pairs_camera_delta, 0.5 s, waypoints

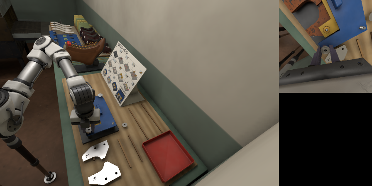R -239 172 608, -14 75 65, 97 -2 23, 27. Base. Camera 649, 15 -75 -65

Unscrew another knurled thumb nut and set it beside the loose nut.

position x=+0 y=+1 z=+1 rotation rx=-3.8 ry=+20.0 rz=+17.1 grip=+11 | base forward=+0 left=+0 turn_left=+0.0
